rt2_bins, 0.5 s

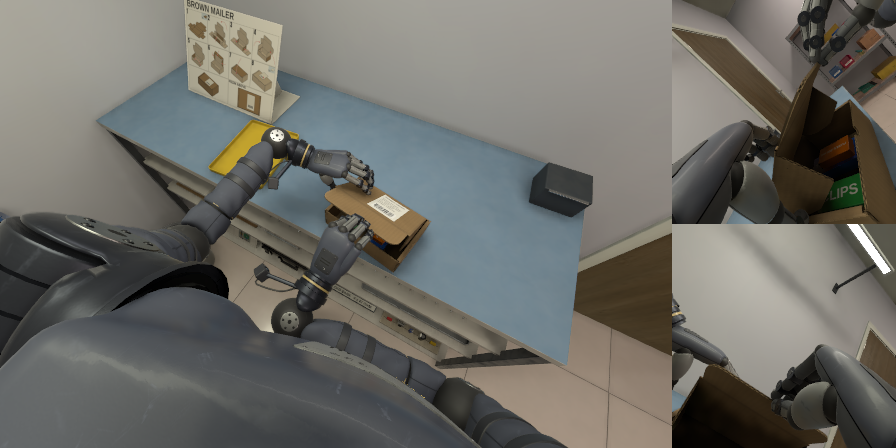R 371 116 985, 90 -14 -40, 40 -6 91, 0, tips 15 41 124, 22 51 126, 4 49 125, -12 51 122, -27 53 109. L 501 170 910, 18 -55 -81, -4 82 -57, 75, tips 15 -1 122, 21 -91 126, 4 -91 125, -12 -93 122, -27 -94 108. Base. Head 26 60. Camera 108 29 1452, 45 22 -87, 44 -90 0

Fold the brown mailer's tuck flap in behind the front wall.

0 126 129 102 128 128 128 255 129 131 127 128 125 127 128 126 128 128 124 128 128 125 128 128 128 128 128 128 128 30 128 128 128 128 128 128 128 128 128 128 128 128 128 128 128 128 128 128 128 128
